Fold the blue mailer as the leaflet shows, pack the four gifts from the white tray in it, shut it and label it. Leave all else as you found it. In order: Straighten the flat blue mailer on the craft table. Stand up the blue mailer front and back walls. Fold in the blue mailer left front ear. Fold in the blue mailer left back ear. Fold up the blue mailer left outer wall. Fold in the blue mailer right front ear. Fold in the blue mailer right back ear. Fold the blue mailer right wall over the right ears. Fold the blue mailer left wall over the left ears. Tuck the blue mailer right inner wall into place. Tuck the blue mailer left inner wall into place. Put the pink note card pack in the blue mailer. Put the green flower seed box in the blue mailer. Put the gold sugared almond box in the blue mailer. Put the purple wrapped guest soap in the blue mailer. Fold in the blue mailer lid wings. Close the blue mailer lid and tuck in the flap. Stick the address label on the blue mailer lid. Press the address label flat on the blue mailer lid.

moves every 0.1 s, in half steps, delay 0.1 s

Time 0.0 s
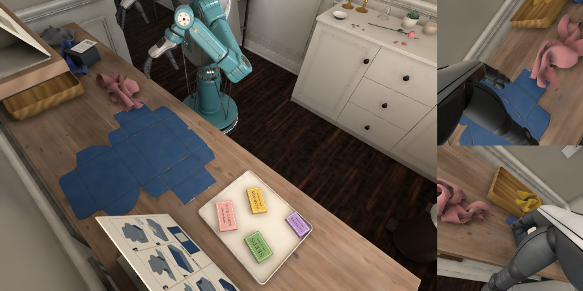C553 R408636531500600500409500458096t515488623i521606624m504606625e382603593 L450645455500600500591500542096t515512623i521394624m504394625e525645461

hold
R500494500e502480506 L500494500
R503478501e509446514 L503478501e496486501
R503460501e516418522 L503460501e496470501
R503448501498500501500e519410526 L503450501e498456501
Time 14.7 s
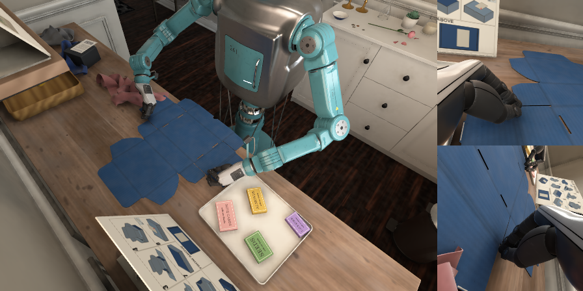C553 R428689434467588466559492420000t513544623i521548624m504548624e443650538 L501688365436562546559501581000t513461625i520454624m504443625e610659397

B459500500
Lt503491497i500501499 B462500500
Li500503499 B475500500
Li500502499
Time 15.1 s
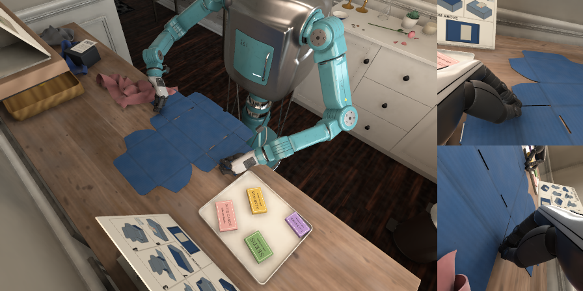C553 R440689447466588466560492420000t513544623i521548624m504548624e454650549 L512688377436562546559501581000t513461624i521453624m504444625e621659409

Lt502492498i500504499
Lt502493498i500505498
hold
hold
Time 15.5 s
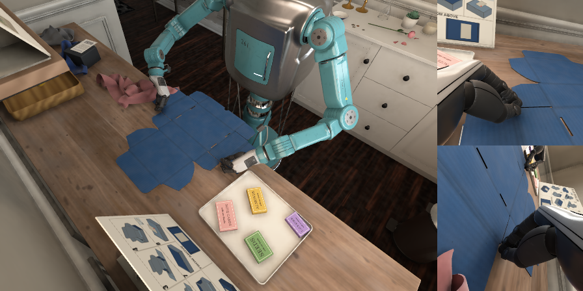C553 R440689446467588466560492420000t513544623i521547624m504548624e454650549 L512688376436562546559501581000t514459624i522452625m504447623e621659408

hold
R490460495t506526487i498484492m501493496 L486468515499500498500
R484426495503504497500t505516493i499491496m501497498 L471438534496502495500t502497499i499501499
R480428517507510489500t503498500i500508501m501508501 L455446563489504493500t501506500i499492501m500494501
R482458543511516482500t502495501i500505500m500506501 L446480587485506486500t501503500i499493500m500499501
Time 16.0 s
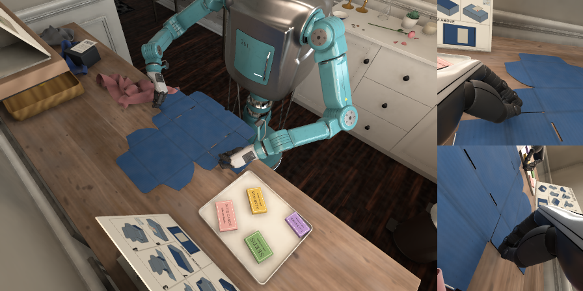C553 R438679446468589468558492419000t513544623i521549625m503549624e450646548 L508680381438564545560501580000t514459624i522450625m504445625e618660408

R482470554514520479500t502490501i501512501m500509501 L439496597482506485500t501508500i500490500m500495500
R480474555516520478500t501494501i500504500m500504500 L438498595482506485500t500503500i500495500m500499500
R482474554516520478500t500492500i500507500m501507500 L438500595482508483500t500507500i500492500m500494500
R482474554514520479500t500497501i499501500m500503501 L438500595482508483500t500503500i500497500m500498500
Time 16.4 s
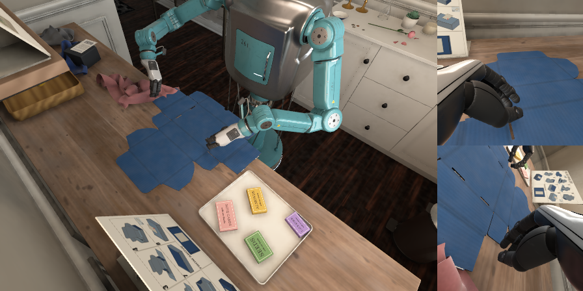C553 R434673457478596482545493411007t515536624i522558625m504557625e448639555 L496680401448576539564504577010t515466624i521441625m504440625e603668414

R482476554514520477500t500492500i500507500m500508500 L439498597482506485500t500508500i500492500m500493500
R480476557516520476500t500497500i500503500m500503500 L442502594482506485500t500503500i500497500m500498500
R480476557516520478500t500493500i500507500m500507500 L452522578485506486500t500507500i500493500m500493500
R483476552515518481500t500489500i500511500m500511500 L463542556491504490500t500510500i500490500m500489500e462502518
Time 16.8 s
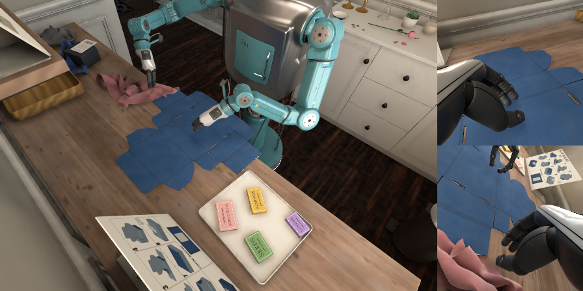C553 R431668470493600494530497405019t515530624i521564625m504564625e447633561 L484680420459586531568506573022t515472624i521434625m504435625e587671422

R489486531508512487500t500484500i500515500m500515500 L480548529496502495500t500515500i500485500m500484500e490496495
Rt500482500i500517500m500517500 L495540510t500518500i500483500m500483500e505498490
R501500502502500499500t500482500i500517500m500517500 L502524499t500518500i500483500m500483500
R500500500t500482500i500518500m500518500 Lt500514500m500484501
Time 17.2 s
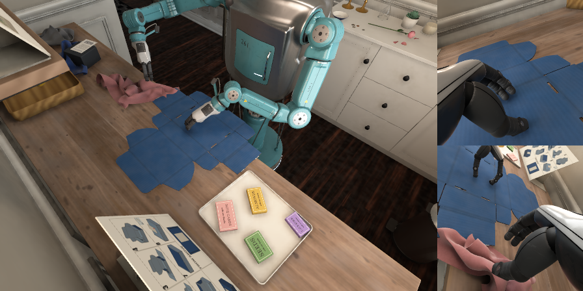C553 R429665475500600500523500403055t515512624i521582625m504582625e446631563 L480688425461588528569507572052t516486624i521417625m505420624e585671422

Rt500485500i500514500m500515500 L502516499t499514500m499485501
Ri500509500 Lt497512500m499488501
Lt496511499
L503516501t495509499
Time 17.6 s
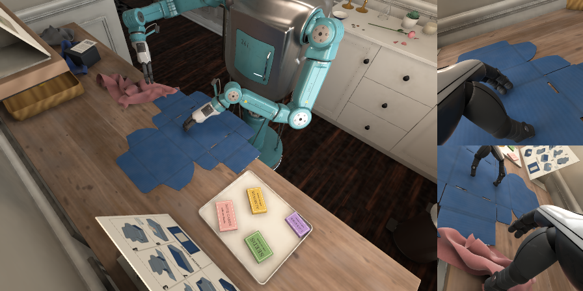C553 R429665476500600500524500403089t515495625i521599626m504599625e446631563 L480688425461588529569507572074t518497625i521408625m505406625e585671421

hold
R497502499 Lt496500499i500502500m499499500
Lt497493500i500505500m499503500
Lt498487500i499508500m499505500
Lm499507501
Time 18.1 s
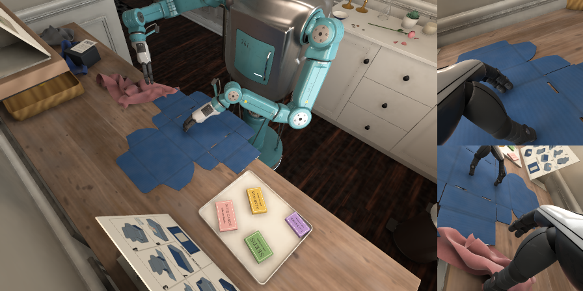C553 R429666476500600500524500403090t515494624i521600626m504599625e446631563 L480688425461588529569507572075t518499624i521412625m505404625e585671422

L502516499499500498500t497491501i500501501m499507501
Lt497497500i500497500m499506500
R500516500500498500500t500505500i500496500m500495500 Lt496501500i500496500m499504500
R502544499500494500500 Lt496502500i500496500
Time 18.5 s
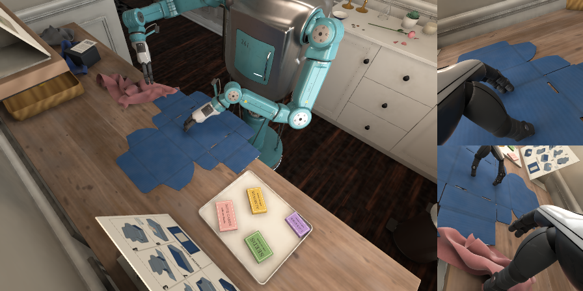C553 R429666475500600500524500403090t515495625i521599626m504599625e447631563 L480688425461588528569507572067t519493625i521414626m505407625e585671421

R504566501500492500500t500509500i500492500m500491500 Lt496503500
R506574500500490500500t500504500i500491500m500495500 Li500498500
R504564501500492500500t500504500i500497500m500495500 Lt496503500m499502501
R502550499t500503500i500497500m500496500
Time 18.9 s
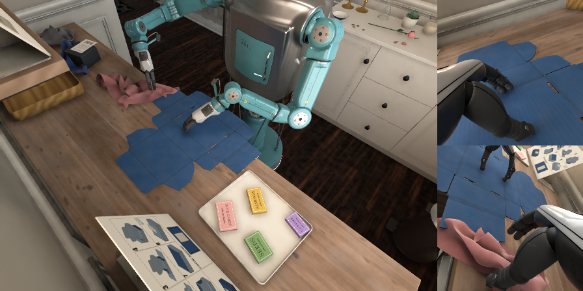C553 R430679476500600500530500405073t515503625i521589626m504591625e449636562 L480688425461588529569507572069t519493625i521410626m505407625e585671421

R500540500t500503500i500497500m500496500 Lt496504500i500499500
R499536498t500504500
R500528500i500499500
R500514500t500501500 Lm499501500
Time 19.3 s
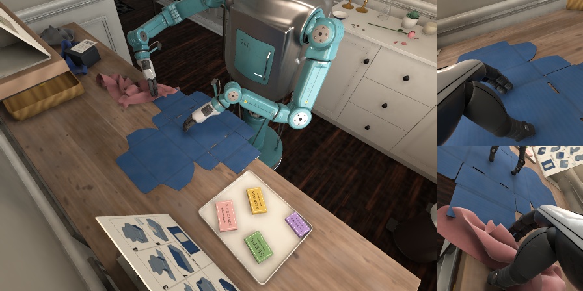C553 R430687476500600500530500405065t515506625i521587626m504587625e450639562 L480688425461588528569507572070t519494625i521409626m505408625e585671421

Rt500502500i500498500m500498500
Rt501508500i500494500m500496500
Rt501511500i499492500m500495500
Rt501515499i499490499m500494499
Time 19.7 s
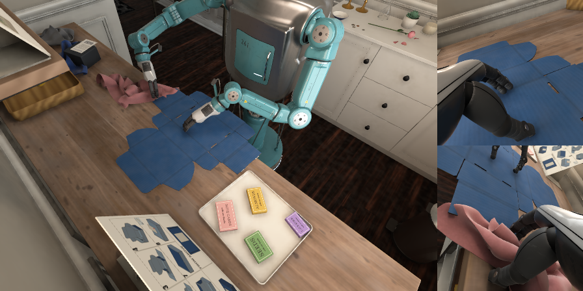C553 R430688476500600500530500405057t515511625i521583626m504584625e450639562 L480688425461588529569507572070t519494625i521409626m505407625e585671421

Rt500514498i500489499m500492499
Rt499499500i500498500m500498500
Rt499499500i500496500m500496500
Rt499500501i500496501m500496501
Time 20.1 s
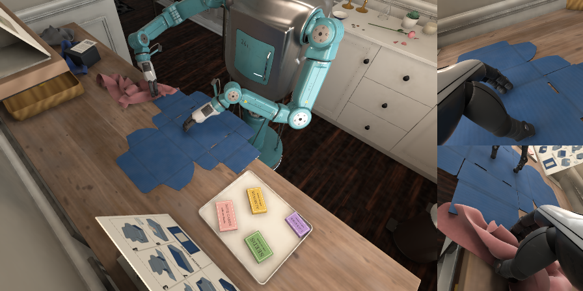C553 R430688476500600500530500405040t515522624i521575625m504578625e450639562 L480688425461588529569507572070t519494625i521409626m505407625e585671421

Ri500495500
Rt500503500i500495500m500495500
Rt500504500i500493500m500495500
Rt500504500m500495500
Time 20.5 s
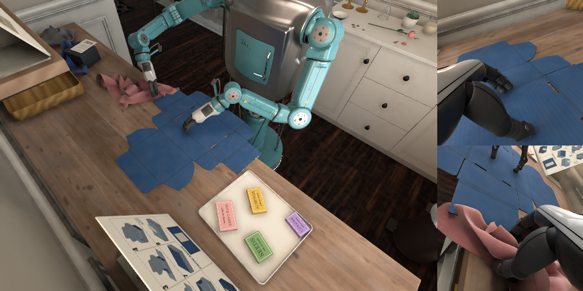C553 R430688476500600500530500405032t515524624i521569626m504572625e450639562 L480688425461588529569507572070t519494625i521409626m505407625e585671421

Rt500504500i500494500m500495500
Rt500504500i500493500m500495500
Rt500504500i500493500m500495500
Rt500505500i500493500m500495500
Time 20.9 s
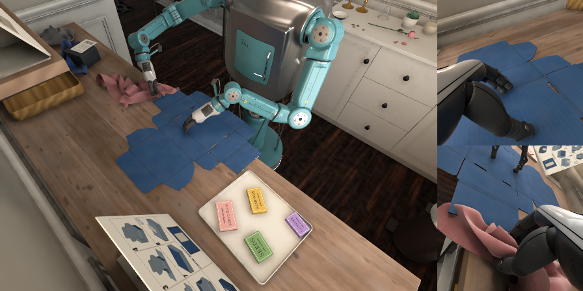C553 R430688476500600500530500405021t515528625i521561626m504566625e450639562 L480688425461588529569507572070t519494625i521409626m505407625e585671421

Rt500505500i500492499m500495500
R487496506500502500500t500505500i500492499m500495500
R473490513500506500500t500505500i500493499m500495500
R461486517500508500500t500505500i500494499m500494500
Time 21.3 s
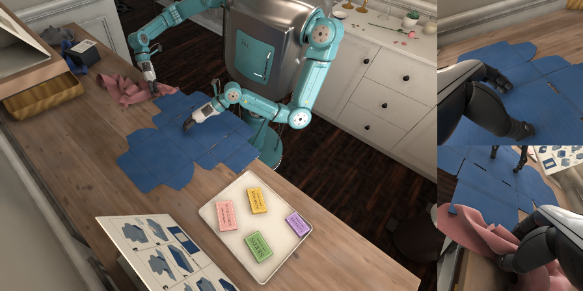C553 R429687477500600500529500404008t515533625i521554626m504560626e450638562 L480688425461588529569507572070t519494625i521409626m505407625e585671421

R459488517500510500500t500506500i500493498m500494500
R458488520500512500500t499507500i500496499m500494500
R458490520500514500500t499508499m500494499
R457490518500514500500t499507499m500494499
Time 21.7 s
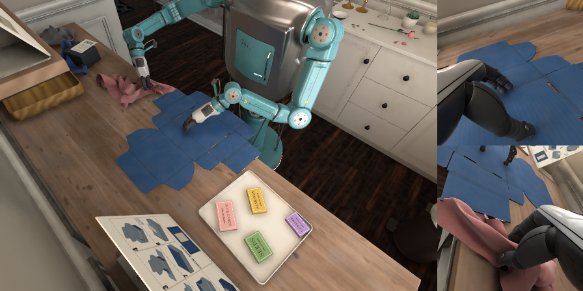C553 R421685480500600500522500402003t516536626i522555627m504553626e449636564 L480688425461588529569507572071t520494625i521409626m505408625e585671422

R459490517500514500500t499507498i499492498m500498499 Lt496502500
R468492512503510501500t499513496i498487496m500496498 Lt495499500i500501500m499501501
R483496507503506501500t499519493i498483494m501495497 Lt495497500i500503500m499502501
Rt500521492i498481493m501494497 Lt495495500i500504500m499503501
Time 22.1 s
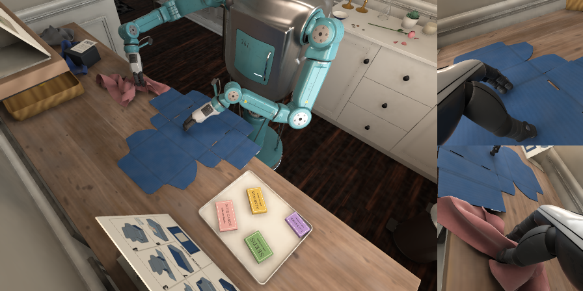C553 R414683483500600500514500401000t517538626i522555627m504552626e449635564 L480688426461588528569507572072t520496625i521410626m505408625e585671422

Rt500521492
Lt495497500i500501500
Rm500492496 Lt495498500i500498500m499502501
Lt495500500i500497500
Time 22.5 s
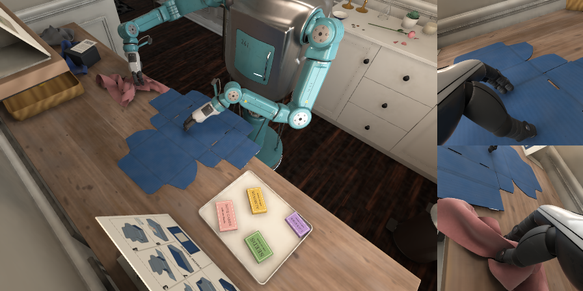C553 R414683483500600500513500401001t518537626i525553626m504553626e449635564 L480688426461588528569507572070t520495625i521412626m506408625e585671422

R492502509 Lm499501500
R483502520 Lt495501499
R479502528 Lt495499499
R477500528
R474500531 L504514499t495500500
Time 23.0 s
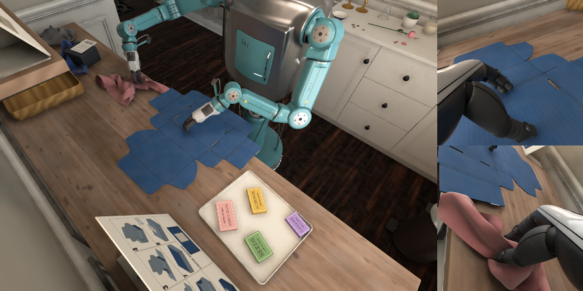C553 R411683487501600500513500401000t518537626i525553627m504552626e449633566 L480688426461588528569507572071t520496624i521410626m506408624e585671422

R474500531 Lt495501500
R482500523 Li500499500
R490500509
Lt495502500
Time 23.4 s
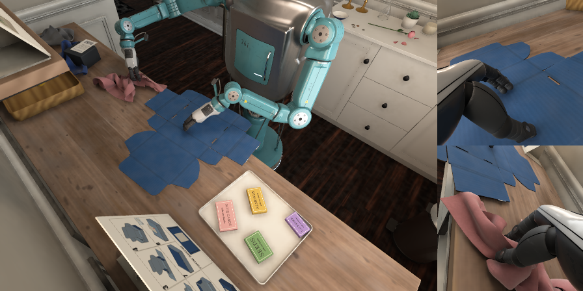C553 R408683492501600500513500401000t519537626i525554627m504551626e449632567 L480688426461588528569507572071t520495624i521410626m506408625e585671422

hold
hold
R515506487
R535514470
R546518460
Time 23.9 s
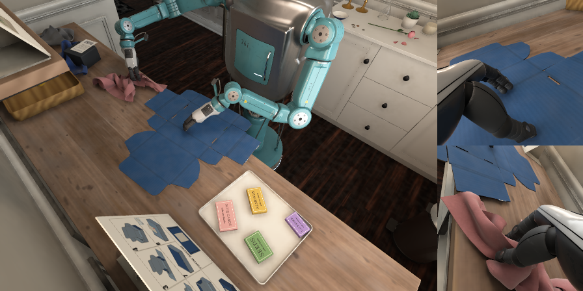C553 R410684490500600500513500401000t519537626i525553627m504551626e450633567 L480688426461588528569507572072t520496625i521409626m506408625e585671422

R544516461i495485494 L502510499501498497500t495498500i500503500m498503501
R530510476t498516494i496490496m500497497 L490486509501486496500t495494500i500505500m498504501e478496503
Rt498510497i497495498m500498499 L479462519499476496500t496488500i500509500m498506501e451494511
Rt498499498i499506500m500506499 L470458524496488499500t499486500i500509500m499506500e448492508
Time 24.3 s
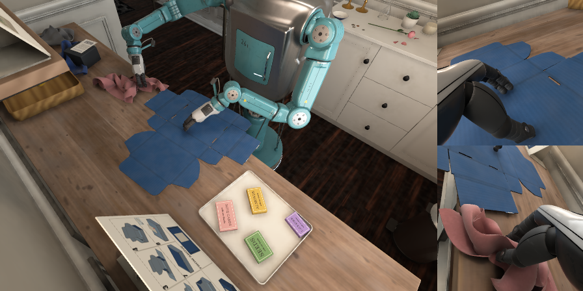C553 R417686484500600501513501401001t517537626i522554627m504553626e450635566 L479686427461588526564506577065t516492625i521413626m504411625e580670423

Rt498502499i499500499m500501500 L472476524491508499500t500505500i500497500m500499500e461488498
Rt498496499i499507499m500507499 L473492519488524495500m500498500
Rt498498500i499502499m500502500 L473498519486532496500t500506500i500497500m500501500
Rt499492500i500507499m500507500 L471500522486534496500t500503500i500498500m500499500
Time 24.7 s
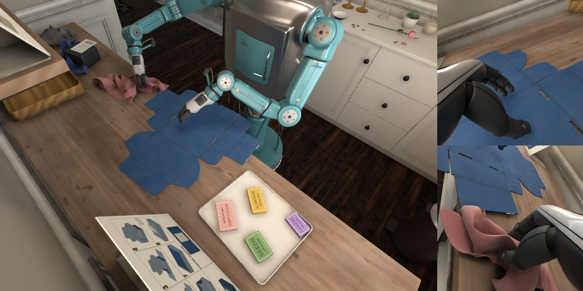C553 R417686484500600500513500401007t515536624i521558626m504557625e450635566 L473682431464591522570510571065t515493625i521413626m504412625e573667421

R499496498t500497500i500502500m500502500 L473500521486536496500m501500500
R503464497500512500500t501493500i500506500m500507500 L473500521488536495500m500499500
R505434496500524500500t501498500i500502500m500502500 L473500519488534495500i500500499
R506434498500532500500t500493500i500507500m500507500 L471498522486534496500t500497500m500501500
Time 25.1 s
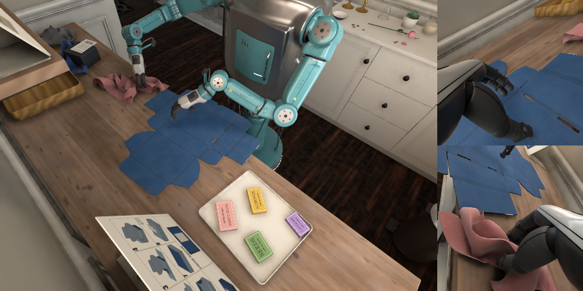C553 R417681484500600501507501400018t515530624i521563625m504563625e450632569 L467682436473594521586513550066t515494625i521412626m504412625e567663417

R506452498500536500500t500498500i500502500m500502500 L471500522486534496500t500500499i500499500m500501500
R506464498498538501500t500493500i500507500m500507500 L471500522486534496500t500499500i500502500m500502500
R506466498498534501500t500490500i500510500m500510500 L473500521488534495500t500494500i500507500m500504500
R506478498497522499500t500485500i500515500m500515500 L473498521488534495500t499500500i500502500m500501500
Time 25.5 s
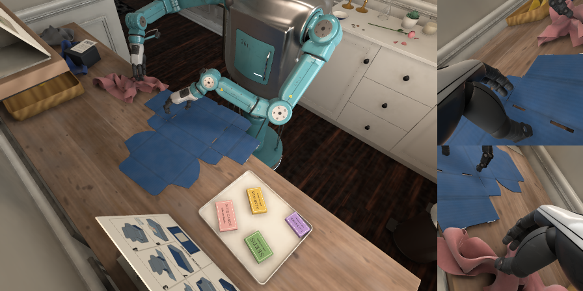C553 R419671483500600500482500402030t515525624i521569625m504569625e450626573 L461682440481597517596514526064t516493625i521413625m504414625e560657414

L473500521487534498500
L472500524487534498500t500502500
L471500522486534496500
L471500522486534496500e457460497
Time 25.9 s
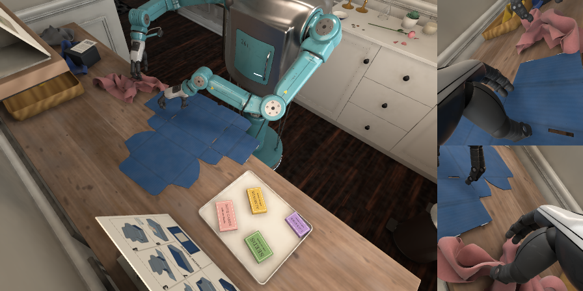C553 R419669483500600499475499403055t515512624i521582625m504582625e450625574 L456682445487599511599513500062t515492625i521414625m504415625e552651414

L474500523486534496500t500501500e456454495
L474500523488534495500t500496500i500503500m500502500e457448497
L474500523488534495500t500499500i500501500m500501500e454446502
L473500521486534496500t500497500i500502500m500502500e455446510
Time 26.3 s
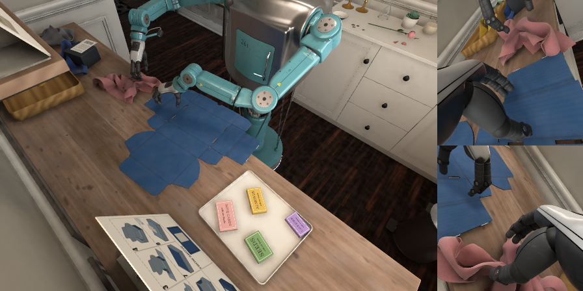C553 R419669483500600499475499403056t515511624i521582625m504582625e450626574 L450682449493600504596508474060t515491625i521416625m504415625e542640413

L474504523486532496500t500501500m500501500e455450518
L477516520489528497500i500499500m500500499e462460525
L482530516492522496500t500501500i500499500m500499500e471474528
L490536507496514499500e482486523
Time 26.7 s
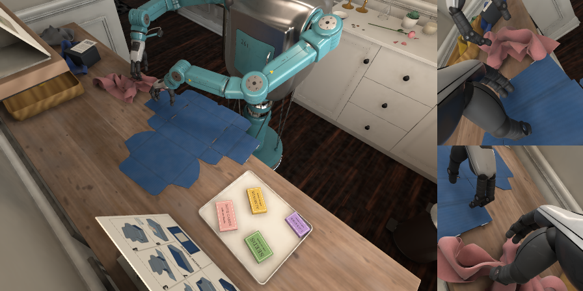C553 R419669483500600499475499403056t515511624i521582625m504582625e450626574 L445685453496600496588502453059t515491625i521416625m504416625e534632418

L497534503e493494511
L500522500500500500500e499498503
hold
Lt501499500
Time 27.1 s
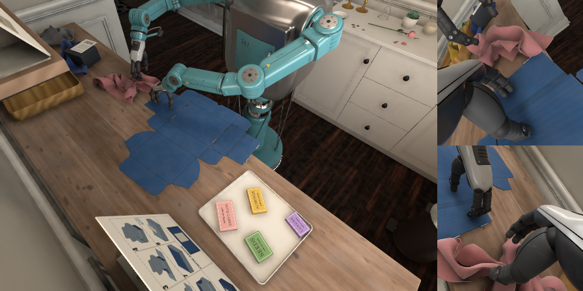C553 R420669483500600499475499403056t515511624i521582625m504582625e450626574 L444688454495600495586501449061t514492625i521416625m504415625e533630420

hold
Lt501498500
Li501499500
R504506505502508499500t500504500i500499500m500499500
R518516515502522499500t500508500i500496500m500498500e506472525 Lt502497500
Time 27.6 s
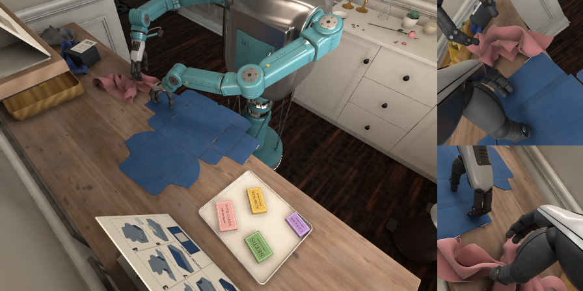C553 R419669483500600499475499403056t515511624i521582625m504582625e450625574 L444688454495600495586501449061t514492624i521416625m504415625e533630420

R529522524500532500500t500504500i500495500m500495500e512458536
R534522527500534500500t501508499i500495500m500497500e511456534
R534522527500534500500t500501500i500498500e510464526 Lt501497500i500499501
R535524525500534500500t500501500i500498500m500499500e507466521
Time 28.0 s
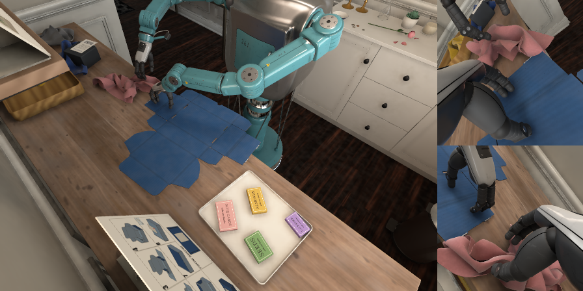C553 R426673488500600500454500411044t515519624i521577625m504579625e452617581 L444688454496600495586501449061t515492624i521416625m504415625e533630420

R527526519500528500500t500509499i500493499m500495499e506484511 Lt501496500
R513532508t500499500i500499500m500498500e506512505 Lt501497500
R501536502m500498500 Li500498500
R498540501
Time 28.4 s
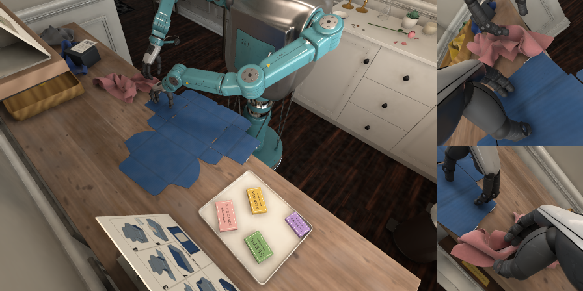C553 R430679492500600500441500419038t515522624i521574625m504576625e454618582 L444688454495600495586502449060t515491624i521416626m504415625e533630419

R497530499i500501500
R497516499
R497506499
hold
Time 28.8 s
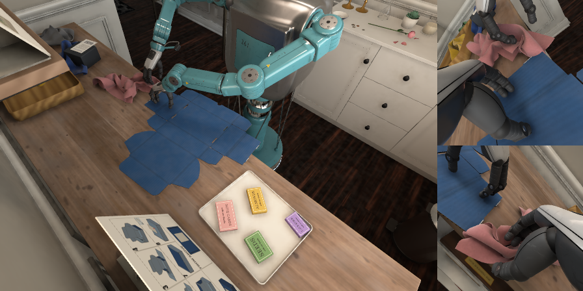C553 R430684491500600500441500419042t515518624i521575625m504575625e454621582 L444688454495600495586502449060t515491624i521416626m504415625e533630419

Rt500505500i500496500m500495500
Lt501498501
Ri500496500m500495500
Rt500504500i500496500m500495500
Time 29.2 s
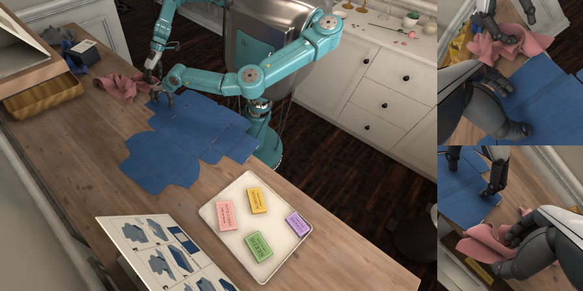C553 R430684491500600500441500419034t515522624i521572625m504571625e455621582 L444688454495600495586502449060t515490624i521416626m504415625e533630419

Rt500504500i500496500m500495500 Li500498499
Rt500504500i500496500m500495500
Rt500504500i500496500m500495500
Rt500504500i500496500m500495500 Lt502498500
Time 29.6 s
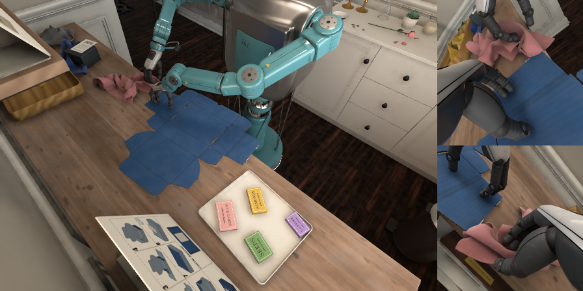C553 R430684492500600500441500419025t515526624i521567625m504565625e455621582 L444688454496600494586500449060t515490625i521415625m504415625e533630420

Rt500504500i500496500m500495500
Rt500504500i500495500m500495500 Li501498501
Rt500504500i500495500m500495500 Lt502499500i501499501m500501500
Rt499504500i500495500m500495500
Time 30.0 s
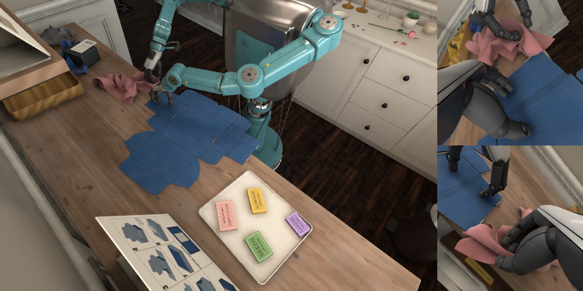C553 R430684491500600500441500419014t516531624i521562625m504559625e454621582 L444688454496600494586501449060t515490625i521415625m504415625e533630420

Rt499504500i500495500m500495500
Rt500505500i500495500m500495500 Lt501499500
Rt500505500i500495500m500495500
Rt500505500i500495500m500494500 Li500498500
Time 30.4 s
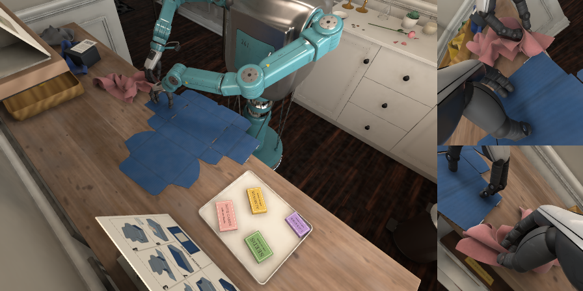C553 R430684491500600500441500419003t515536624i521556626m504553626e454621582 L444688454496600495586501449059t515491624i522416625m504416625e533630419

R503496501t500505500i500494500m500494500
R511490501t500507499i500494499m500495499
R516484499t500506499i500494498m500497498
R516482499t501517494i499489496m501493496
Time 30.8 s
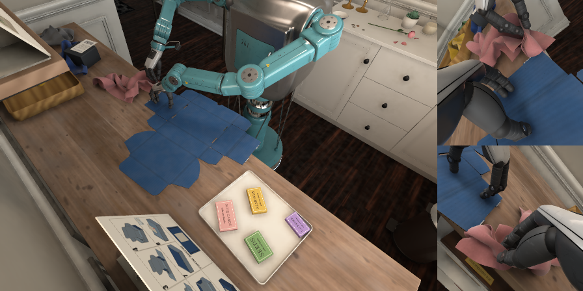C553 R432683492500600500441500419000t515536626i521553626m504550627e454619582 L444688454496600495586501449059t515491624i521416625m504416625e533630419

R518482503t503529488i498482492m501488494
R517484507t504537482i497476488m502485492
R512486513 Li500499501
R511488515 Lt501499500
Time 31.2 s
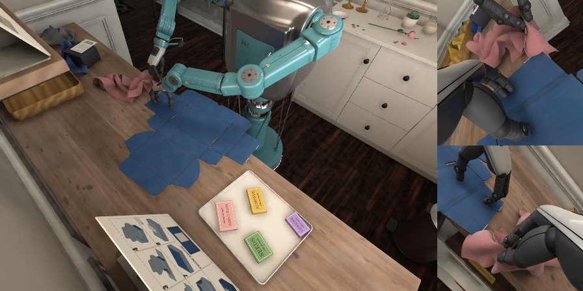C553 R436679493500600500441500419000t515537626i521552626m502549626e453611583 L444688454496600495586501449059t515490624i521416625m504416625e533630419

R507490517
R500490521 Li499499500
R495492525e488392475 Li499500500
R494492527 Lt500501501
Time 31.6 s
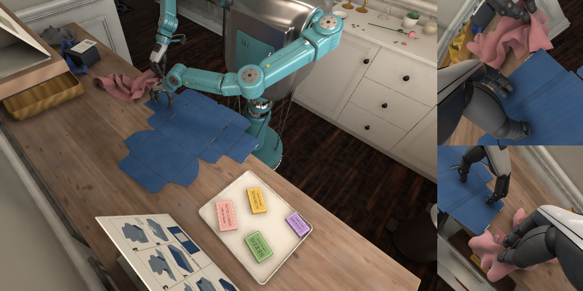C553 R437677497499600500441500419000t515537625i522553626m502549627e450592580 L444688454496600495586501449059t516490624i521414626m504416625e533630420

R496496520 Li500501500
R497498509 Lt499501500
Li500502499
hold
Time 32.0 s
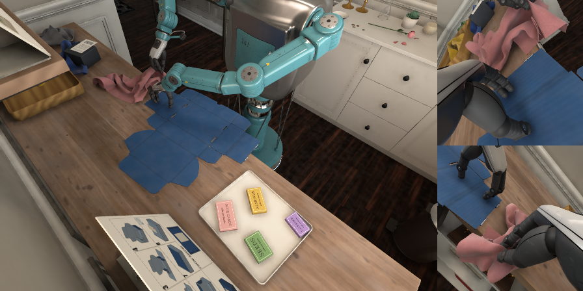C553 R436676500500600500441500419000t515537625i522553626m502549627e451586579 L444688455496600495586501449059t516490624i521415626m504416625e533629420

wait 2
Lt499501501
R495498497
R474482483500496500500 Lt499502501
R450462470500494500500
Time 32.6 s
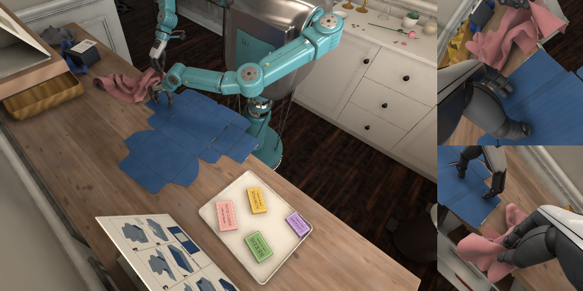C553 R435675500500600500441500419000t515537625i522553626m502549627e451585578 L444688455496600494586500449058t515490625i521416625m504416625e533629421

R439452459500492500500e486432444 Lt500502500
R438454457500490500500e486420425 Lt500502500i500500501
R434468452499490498500e484432411
R429484449499492498500e482446399 L505516494501500502500t500503500
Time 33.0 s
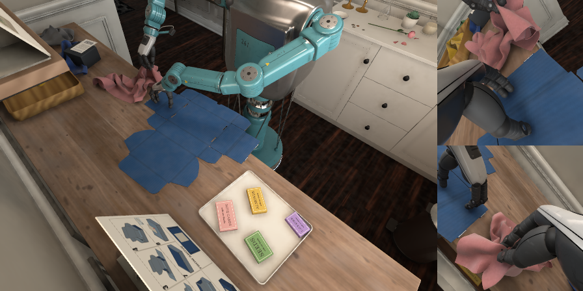C553 R423666491500600501447500415000t515538625i521553626m502549627e447570563 L444688455496600494586500449058t515490625i521416625m504416625e532629420

R427494448500492500500e485454381 L509516495500504500500i500499500
R425498448499492503500 L514516498500506500500i501499500
R427504448499492503500 L518516498500508500500
R429514449498492501500e491512385 L519516500500510500500t500506500
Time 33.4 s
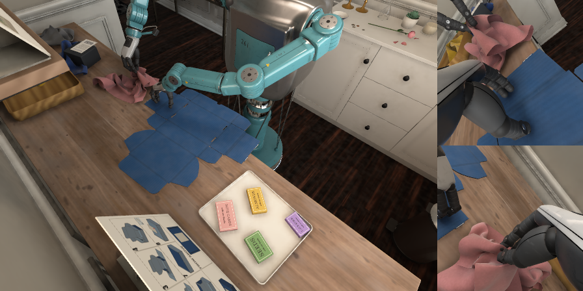C553 R408665480500600500452500412000t515538625i521553626m502549627e445562536 L445688455496600494584501447056t514487624i521415626m504416625e533630419

R432522446500494500500e481542422 L519516500500510500500
R436526451500496500500e475558460 L519516500500508500500t502507500i500501500
R457528470e475554489 L519516500502508499500t503507500i500502500
R479530488e482540504 L519516500501508497500t504506500
